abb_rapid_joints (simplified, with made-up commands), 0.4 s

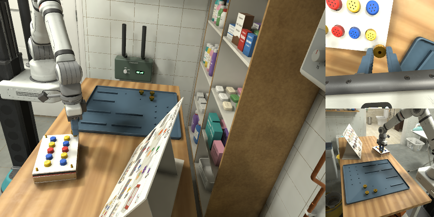R joints 57 36 95 0 49 97, 366 -478 77, 0 0 -100, -44 90 0, 24. Torso joints 485. Base. Camera 643 -1196 614, 4 86 -50, 99 1 10
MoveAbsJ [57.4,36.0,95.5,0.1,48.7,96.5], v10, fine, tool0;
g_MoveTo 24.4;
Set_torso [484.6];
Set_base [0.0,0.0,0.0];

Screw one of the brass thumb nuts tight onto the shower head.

MoveAbsJ [57.4,35.9,95.4,0.1,48.8,96.5], v10, fine, tool0;
g_MoveTo 34.4;
